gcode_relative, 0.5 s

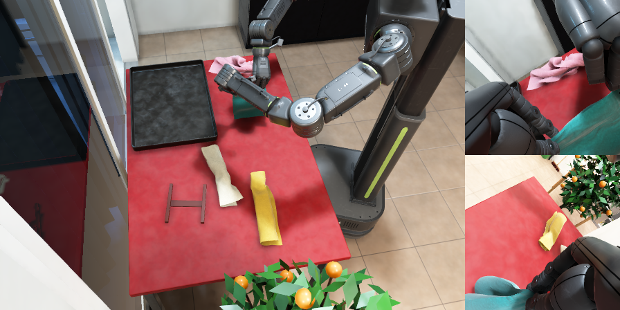R 451 135 177, 11 5 -99, -38 93 1, 0, tips 12 29 106, 20 40 105, 7 43 107, -9 36 47, -18 35 43. L 543 175 169, -18 -11 -98, -44 90 -2, 0, tips 12 -29 105, 20 -41 105, 4 -39 106, -8 -36 47, -18 -35 43. Base. Camera 330 1171 1161, 13 -58 -81, -97 -23 1

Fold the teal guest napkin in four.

T1 G91 G1 X-1.3 Y-9.8 Z12.1 A-0.5 B3.6 C3.4 S0.0
T2 G91 G1 X-16.8 Y-10.6 Z-12.5 A-4.6 B10.1 C4.7 S0.0
